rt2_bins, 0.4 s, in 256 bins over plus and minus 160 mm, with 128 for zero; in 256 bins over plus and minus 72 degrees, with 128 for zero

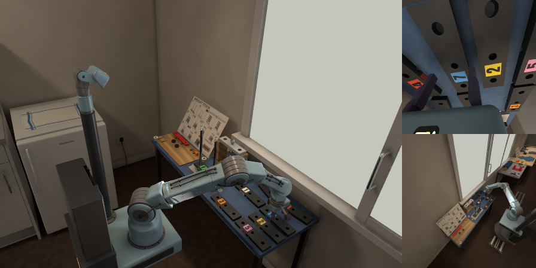R 638 -216 50, 0 0 -100, -100 0 0, 64. Base. Camera -249 -862 1108, 48 72 -50, 84 -54 3

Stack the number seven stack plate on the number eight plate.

0 127 128 105 128 128 128 29 128 128 128
